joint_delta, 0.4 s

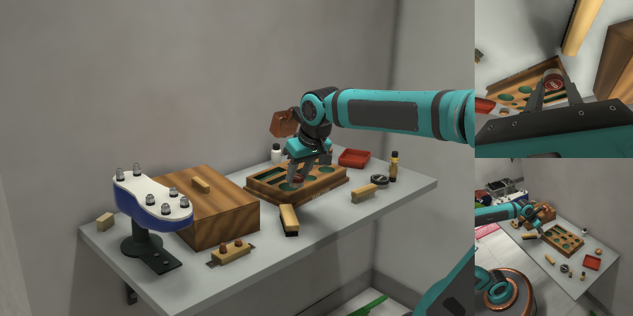R joints -12 -28 129 -1 57 4, 443 78 103, 38 7 -92, -15 99 1, 37. Camera -588 659 640, 86 -34 -38, -38 -92 -2

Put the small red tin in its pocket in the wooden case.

R617568467512461459490
